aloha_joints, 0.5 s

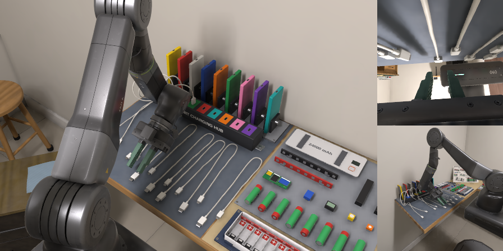R joints -23 63 85 18 90 11, 342 131 41, -87 -3 -50, 4 -100 0, 27. Torso joints 528. Base. Camera -119 -424 836, 58 46 -67, 60 -80 -2
[-0.407, 1.104, 1.488, 0.322, 1.568, 0.189, 0.24, 0.528, 0.000, 0.000, 0.000]

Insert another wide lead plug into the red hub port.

[-0.404, 1.159, 1.468, 0.328, 1.533, 0.183, 0.24, 0.528, 0.000, 0.000, 0.000]
